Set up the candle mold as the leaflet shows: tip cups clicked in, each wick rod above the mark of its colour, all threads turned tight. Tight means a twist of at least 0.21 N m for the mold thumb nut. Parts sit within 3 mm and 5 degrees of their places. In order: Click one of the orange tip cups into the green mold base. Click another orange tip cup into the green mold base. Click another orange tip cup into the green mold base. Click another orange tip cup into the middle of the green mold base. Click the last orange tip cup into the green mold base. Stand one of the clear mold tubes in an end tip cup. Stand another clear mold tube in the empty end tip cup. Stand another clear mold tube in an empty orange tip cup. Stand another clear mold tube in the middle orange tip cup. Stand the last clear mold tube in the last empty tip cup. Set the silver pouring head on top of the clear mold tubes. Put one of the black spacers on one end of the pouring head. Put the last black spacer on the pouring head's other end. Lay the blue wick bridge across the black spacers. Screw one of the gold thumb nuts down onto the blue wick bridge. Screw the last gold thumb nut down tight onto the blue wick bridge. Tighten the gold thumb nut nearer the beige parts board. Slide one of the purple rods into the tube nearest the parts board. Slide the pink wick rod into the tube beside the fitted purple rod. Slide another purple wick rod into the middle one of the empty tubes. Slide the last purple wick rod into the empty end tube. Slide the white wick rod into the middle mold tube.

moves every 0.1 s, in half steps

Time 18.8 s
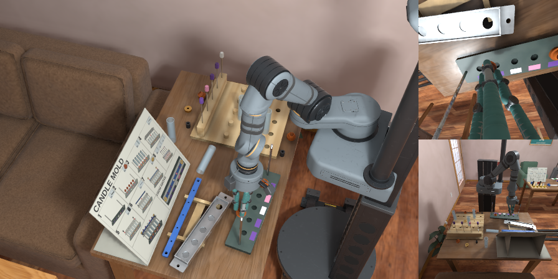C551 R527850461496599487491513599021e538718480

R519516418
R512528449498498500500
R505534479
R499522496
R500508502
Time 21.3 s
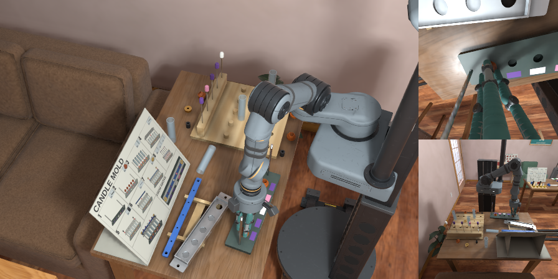C551 R529862452495599486490514599021e538731470

R500498502500500500500
R500496502
hold
hold
R500498502500500500500
R500500502500500500510
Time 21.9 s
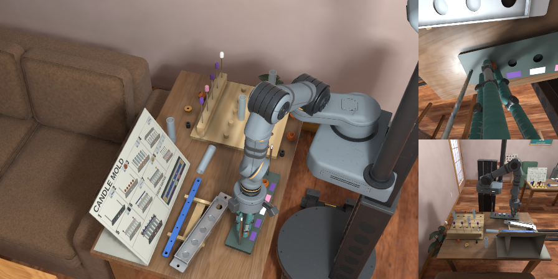C551 R529862452496599486490514599021e539730470

hold
hold
hold
R500496498
R499470504
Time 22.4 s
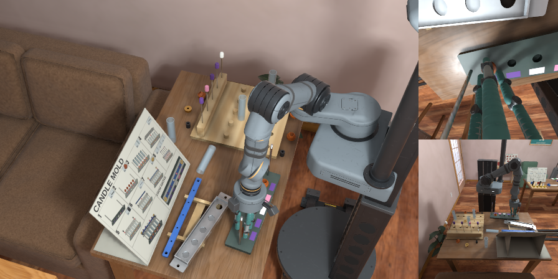C551 R529861452496599486490514599032e539730471

R500448510
R501462508
R500488502e494484487
Re489498482
hold
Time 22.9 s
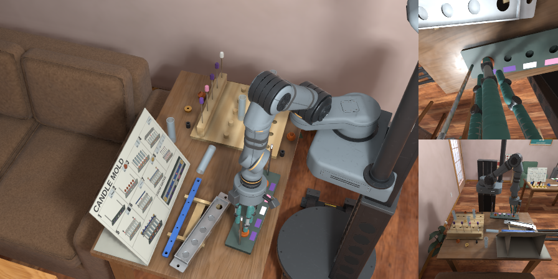C551 R529854453496599486490514599032e538722471

Re491498485
hold
Re491498485
R498500500
Re492502489
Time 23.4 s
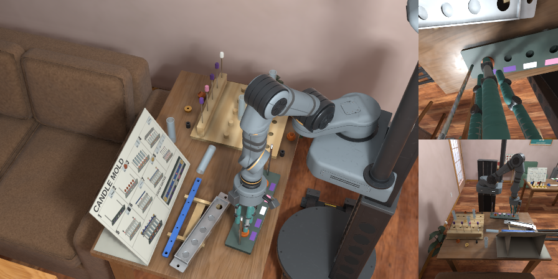C551 R529854453496599486490514599032e536722468

hold
hold
R498500500
Re498500490
hold
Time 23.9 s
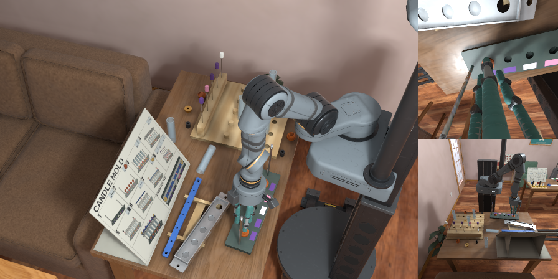C551 R528854454496599485490514598032e535722466

R504502499502500500500
hold
hold
R499494516500504500504e508494513
R501484542500510500500e517486540
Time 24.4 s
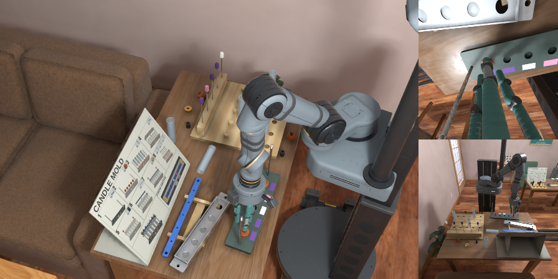C551 R528854455496599486491514599032e536721467

R501478567500516500500e524480561
R501476589502520498500e528480572
R501478603502522498500e526480581
R500480606502522498500e522482581
R501480601501522496500e521482576
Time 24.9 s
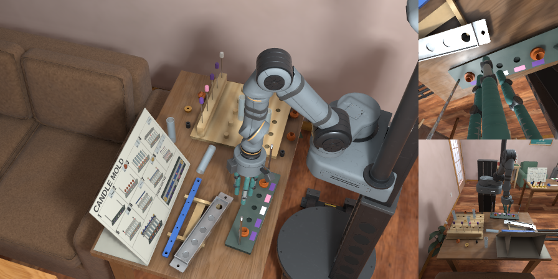C551 R529847478495599486509514599036e542716487

R501480603503524495500e520484570
R500480608504524497500e516482572
R500480606502524498500e514484573
R502480605501522496500e512482571
R503480605501522496500e510486571
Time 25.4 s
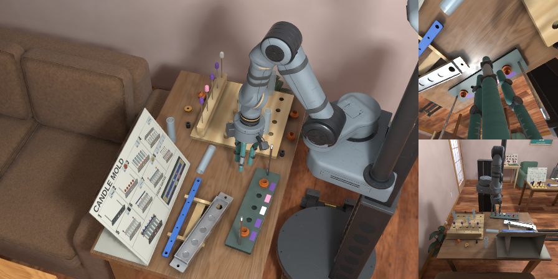C551 R529841506494599488530513594036e548711507

R505478605501524496500e513490567
R511478602502524498500e523492555
R517478603502526498500e527492552
R527478599501526496500e529496542
R537478597501526496500e533496537
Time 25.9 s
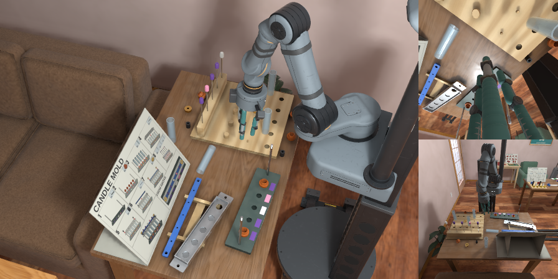C551 R532835532494599489550513586036e555708523

R548478589501524496500
R555476586502522498500
R563478583502520498500
R571478575502520498500
R578480568502520498500
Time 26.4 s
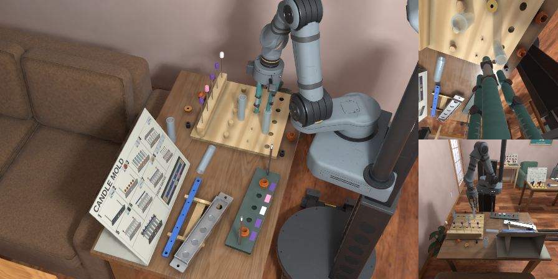C551 R549828558493599491569511572036e565706534

R581480561499520496500
R585480559499520496500
R587482558501520496500
R586496554501524496500
R582512553500528498500e534516545
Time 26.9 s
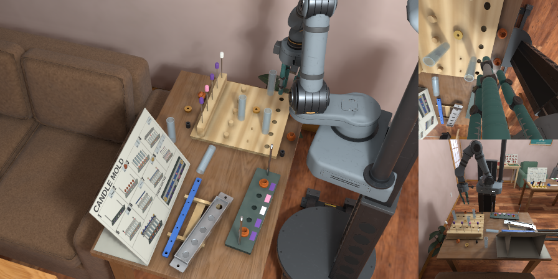C551 R572824575493599492582510556036e576705543

R566530544500520498500
R545546529e524550524
R532560521e521570505
R520572509e520576501
R509582505e515576506
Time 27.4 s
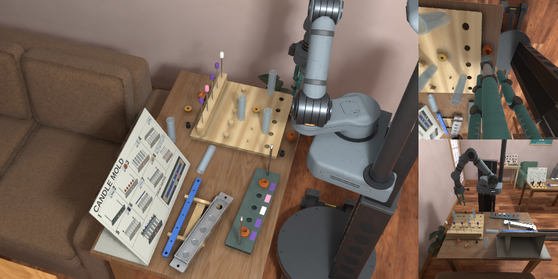C551 R585837582493599492587511548036e584720550

R501588504e511576504
R496580503e508570501
R498564498e506554499
R498542498e504540497
R498518500e501518496
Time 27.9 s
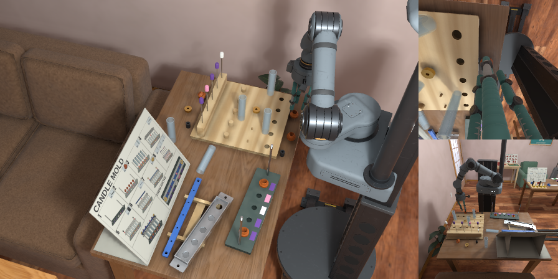C551 R585856583493599492587510548036e587737552

R498504500
hold
hold
R495512493
R492526487e502522488
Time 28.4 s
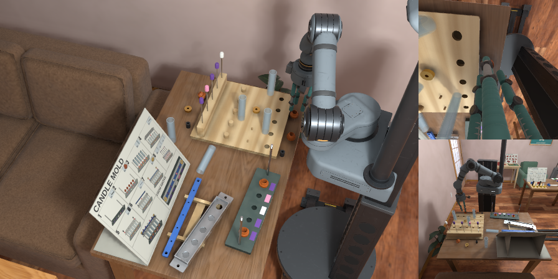C551 R585857583494600493587509548036e587738552

R492532489e502528489
R495526495e501524496
R498516500
hold
hold
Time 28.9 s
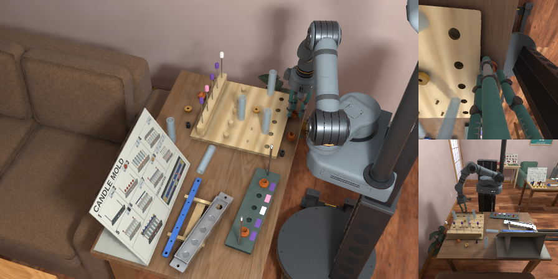C551 R583864581494600493587509548036e587743551

R500500500502500500476
R500500500
hold
hold
hold
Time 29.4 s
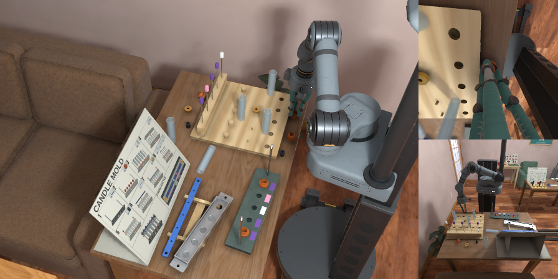C551 R583863581494600493587509548022e587743550

hold
hold
hold
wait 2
R500468500
R500434500e493442493
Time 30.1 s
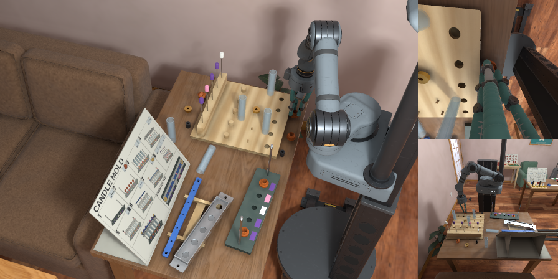C551 R583861581494600494587508548021e587740549

R500412500e487422494
R500402500e486416490
R500396498e486420480
R497396496e484426478
R484400490e479434469
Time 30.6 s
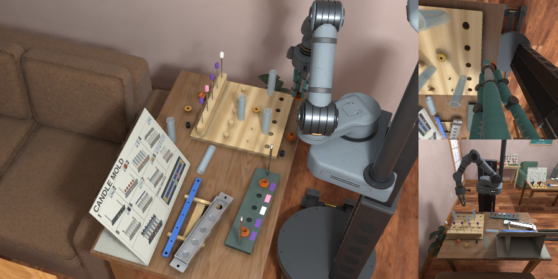C551 R583834581494600495587508548021e583718544

R468410481496498501500
R450434466496488501500
R432460457498476500500
R419488451500472500500
R414508448500472500500
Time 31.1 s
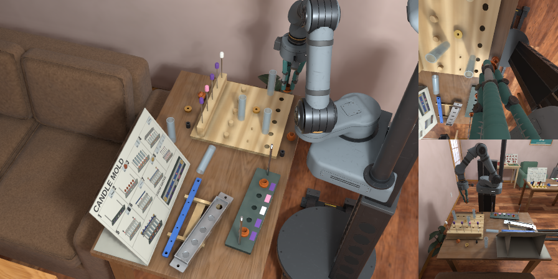C551 R568819572495600493579508561021e575709530

R413518444498472500500
R413520444498474502500
R417524441500474502500
R424524434500474502500e470514468
R434524424500472502500
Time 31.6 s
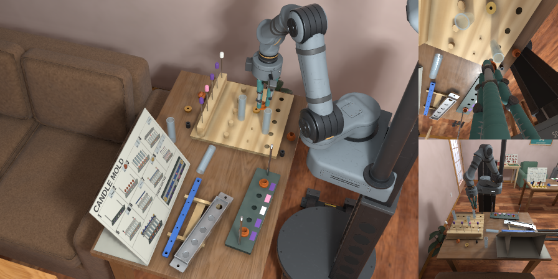C551 R545825555498600492561508579021e566710522

R446524418500470502500
R458526410500470500500
R470526406498472500500
R485524401498472502500
R499524399498472502500
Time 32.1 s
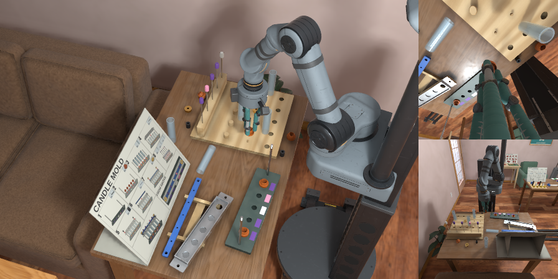C551 R535832530500600492537508593021e560711510

R512522401498474500500e507502448
R518520400498476500500e513504445
R521520399498476500500
R522522403498476500500
R520530413498474500500
